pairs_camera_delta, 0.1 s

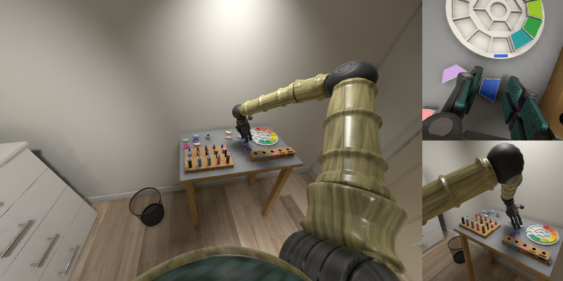R 251 -22 996, 36 65 67, 35 57 -74, 44. Camera 666, 0 -78 -62

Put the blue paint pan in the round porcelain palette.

position x=+2 y=+6 z=+7
